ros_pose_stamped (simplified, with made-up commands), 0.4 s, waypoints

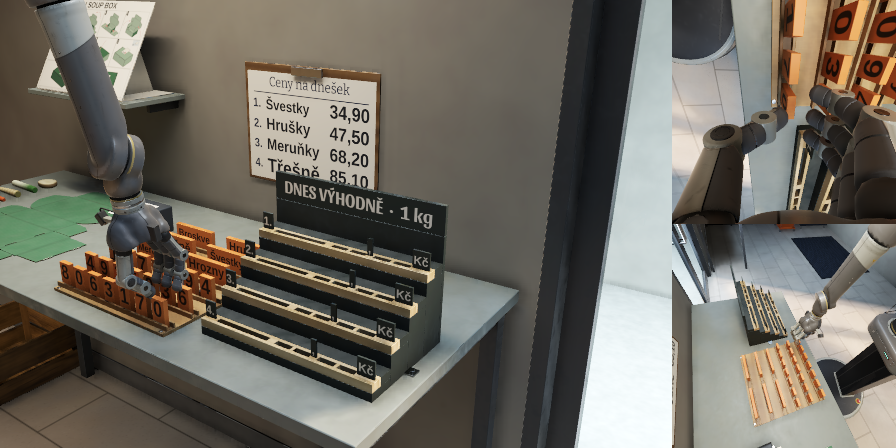R 445 -131 951, 17 4 -98, 95 24 17, 21, tips 0 -7 173, 30 37 178, 0 37 178, -30 37 178. Camera -56 -1275 1517, 61 71 -34, 76 -65 0
pose: {position: {x: 0.4447, y: -0.1314, z: 0.9510}, orientation: {x: 0.611, y: 0.787, z: 0.068, w: 0.054}}
gripper: {position: 0.0212}
thumb: {thumb_x: 0.0000, thumb_y: -0.0072, thumb_z: 0.1733}
index: {index_x: 0.0303, index_y: 0.0372, index_z: 0.1785}
middle: {middle_x: 0.0000, middle_y: 0.0373, middle_z: 0.1785}
ring: {ring_x: -0.0303, ring_y: 0.0373, ring_z: 0.1785}

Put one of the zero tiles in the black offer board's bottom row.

pose: {position: {x: 0.4451, y: -0.1317, z: 0.9137}, orientation: {x: 0.611, y: 0.786, z: 0.072, w: 0.055}}
gripper: {position: 0.0210}
thumb: {thumb_x: 0.0000, thumb_y: -0.0068, thumb_z: 0.1732}
index: {index_x: 0.0303, index_y: 0.0369, index_z: 0.1784}
middle: {middle_x: 0.0000, middle_y: 0.0369, middle_z: 0.1784}
ring: {ring_x: -0.0303, ring_y: 0.0369, ring_z: 0.1784}
